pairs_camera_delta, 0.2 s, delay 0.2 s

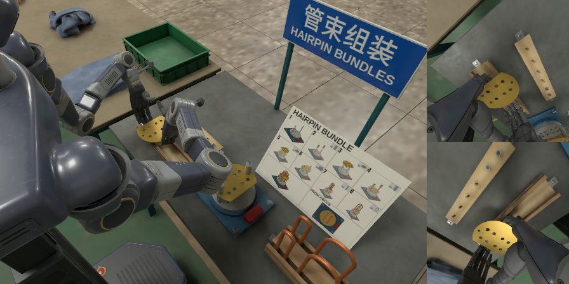R -207 -87 1160, -66 -31 69, 16 83 53, 96, tips 15 -36 106, 25 131 107, 4 132 107, -12 132 104, -30 124 85. L -243 -116 1183, 62 75 -23, 26 -48 -84, 96, tips 15 36 106, 21 -132 106, 4 -131 108, -13 -132 104, -30 -124 85. Base. Camera 942, 1 -66 -76

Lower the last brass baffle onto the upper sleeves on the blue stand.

R: position x=+28 y=-30 z=-74 rotation rx=+0.5 ry=+1.4 rz=+2.1 thumb thumb_x=+0 thumb_y=+0 thumb_z=+0 index index_x=-1 index_y=-2 index_z=+1 middle middle_x=+0 middle_y=-5 middle_z=+3 ring ring_x=+0 ring_y=-2 ring_z=+1 little little_x=+0 little_y=+1 little_z=-1 | L: position x=+31 y=-28 z=-72 rotation rx=-0.3 ry=+1.8 rz=+1.9 thumb thumb_x=+0 thumb_y=+0 thumb_z=+0 index index_x=+0 index_y=+4 index_z=+2 middle middle_x=+0 middle_y=+2 middle_z=+1 ring ring_x=+0 ring_y=+3 ring_z=+2 little little_x=+0 little_y=-1 little_z=+0 | base forward=+0 left=+0 turn_left=+0.0
